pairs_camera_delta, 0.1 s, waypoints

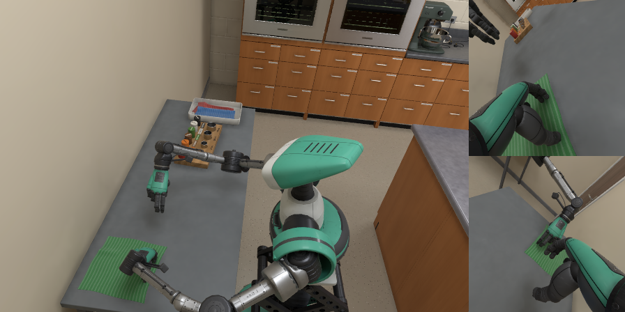R -286 184 1389, -11 78 62, -7 61 -79, 70, tips 15 4 124, 24 89 126, 6 89 125, -10 40 66, -22 39 60. L -322 430 1316, -11 77 63, -14 61 -78, 71, tips 14 -4 125, 22 -90 125, 6 -89 125, -10 -40 66, -21 -39 59. Base. Camera 1190, 7 -78 -62

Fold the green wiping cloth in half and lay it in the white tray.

R: position x=+0 y=+0 z=+1 rotation rx=-0.1 ry=+0.0 rz=+0.0 grip=-1 thumb thumb_x=+0 thumb_y=+0 thumb_z=+0 index index_x=+0 index_y=+0 index_z=+0 middle middle_x=+0 middle_y=+0 middle_z=+0 ring ring_x=+0 ring_y=+0 ring_z=+0 little little_x=+0 little_y=+0 little_z=+0 | L: position x=+17 y=+5 z=+3 rotation rx=-0.2 ry=+0.6 rz=-0.1 grip=-1 thumb thumb_x=+1 thumb_y=-1 thumb_z=+0 index index_x=+3 index_y=-1 index_z=+0 middle middle_x=+0 middle_y=+0 middle_z=+0 ring ring_x=+0 ring_y=+0 ring_z=+0 little little_x=+0 little_y=+0 little_z=+0 | base forward=+0 left=+0 turn_left=+0.0
